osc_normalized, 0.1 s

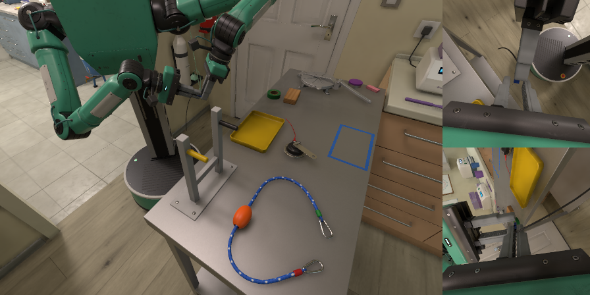R 434 279 149, -1 91 -42, 0 -42 -91, 4. L 439 305 148, 1 -43 -90, -100 0 -1, 22. Camera 1074 245 505, -71 13 -70, 20 98 -2

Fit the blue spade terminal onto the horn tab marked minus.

[0.000, 0.000, 0.000, 0.000, 0.000, 0.000, 1.00, 0.000, 0.000, 0.000, 0.000, 0.000, 0.000, 0.57]
